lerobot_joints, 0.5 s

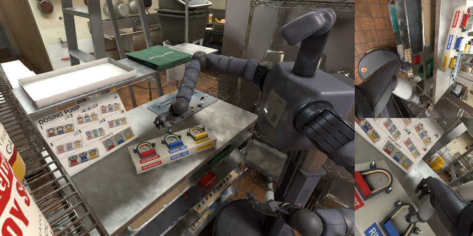R joints 96 33 -115 103 55 -86 120, 566 -191 112, 1 -3 -100, 74 -68 3, 26, tips 16 17 108, 17 72 108, 6 43 75, -10 40 66, -21 39 59. L joints -53 23 28 138 91 -79 61, 194 176 102, -14 -99 -5, -51 3 86, 96, tips 15 12 123, 21 -106 124, 4 -106 125, -13 -107 122, -28 -104 102. Torso joints 780. Base. Camera 531 671 771, -4 -83 -56, -100 6 -1
{"right_j1.pos": 95.9, "right_j2.pos": 32.7, "right_j3.pos": -114.8, "right_j4.pos": 103.2, "right_j5.pos": 54.7, "right_j6.pos": -86.1, "right_j7.pos": 120.1, "right_grip.pos": 27, "right_thumb_x.pos": 16.3, "right_thumb_y.pos": 16.8, "right_thumb_z.pos": 107.6, "right_index_x.pos": 16.8, "right_index_y.pos": 72.0, "right_index_z.pos": 107.7, "right_middle_x.pos": 6.2, "right_middle_y.pos": 43.2, "right_middle_z.pos": 74.9, "right_ring_x.pos": -10.0, "right_ring_y.pos": 40.3, "right_ring_z.pos": 65.9, "right_little_x.pos": -21.1, "right_little_y.pos": 39.2, "right_little_z.pos": 59.3, "left_j1.pos": -52.6, "left_j2.pos": 23.4, "left_j3.pos": 27.7, "left_j4.pos": 138.1, "left_j5.pos": 90.8, "left_j6.pos": -78.6, "left_j7.pos": 61.2, "left_grip.pos": 100, "left_thumb_x.pos": 15.1, "left_thumb_y.pos": 12.0, "left_thumb_z.pos": 123.1, "left_index_x.pos": 21.1, "left_index_y.pos": -105.7, "left_index_z.pos": 124.2, "left_middle_x.pos": 4.0, "left_middle_y.pos": -106.2, "left_middle_z.pos": 125.3, "left_ring_x.pos": -12.5, "left_ring_y.pos": -106.9, "left_ring_z.pos": 121.5, "left_little_x.pos": -28.1, "left_little_y.pos": -104.4, "left_little_z.pos": 102.2, "t1.pos": 779.5, "forward.pos": 0.0, "left.pos": 0.0, "turn_left.pos": 0.0}

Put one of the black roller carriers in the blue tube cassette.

{"right_j1.pos": 99.4, "right_j2.pos": 57.9, "right_j3.pos": -122.9, "right_j4.pos": 120.3, "right_j5.pos": 40.0, "right_j6.pos": -68.5, "right_j7.pos": 100.9, "right_grip.pos": 13, "right_thumb_x.pos": 16.2, "right_thumb_y.pos": 24.3, "right_thumb_z.pos": 105.6, "right_index_x.pos": 17.9, "right_index_y.pos": 61.0, "right_index_z.pos": 105.8, "right_middle_x.pos": 6.3, "right_middle_y.pos": 43.2, "right_middle_z.pos": 72.9, "right_ring_x.pos": -10.0, "right_ring_y.pos": 40.3, "right_ring_z.pos": 64.9, "right_little_x.pos": -21.6, "right_little_y.pos": 39.2, "right_little_z.pos": 59.6, "left_j1.pos": -52.7, "left_j2.pos": 23.4, "left_j3.pos": 27.8, "left_j4.pos": 138.2, "left_j5.pos": 90.8, "left_j6.pos": -78.6, "left_j7.pos": 61.4, "left_grip.pos": 100, "left_thumb_x.pos": 15.1, "left_thumb_y.pos": 12.0, "left_thumb_z.pos": 123.1, "left_index_x.pos": 21.1, "left_index_y.pos": -105.7, "left_index_z.pos": 124.2, "left_middle_x.pos": 4.0, "left_middle_y.pos": -106.2, "left_middle_z.pos": 125.3, "left_ring_x.pos": -12.5, "left_ring_y.pos": -106.9, "left_ring_z.pos": 121.5, "left_little_x.pos": -28.1, "left_little_y.pos": -104.4, "left_little_z.pos": 102.2, "t1.pos": 778.5, "forward.pos": 0.0, "left.pos": 0.0, "turn_left.pos": 0.0}
